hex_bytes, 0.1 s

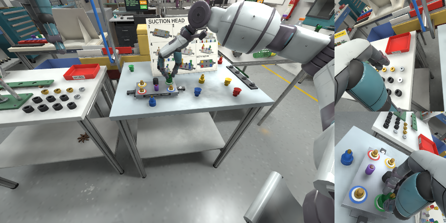R 12 297 561, 2 100 0, -100 2 3, 8, tips 20 44 152, 34 71 154, 9 72 153. L -333 111 410, 0 100 0, 62 0 -78, 119, tips 22 14 152, 30 -130 154, 6 -130 154. Base. Camera 376, 0 71 71, 100 0 0

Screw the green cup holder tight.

8058038018058039E1FFF800800800800800800800800800800800800800800800000800800800800800800800800800800800800
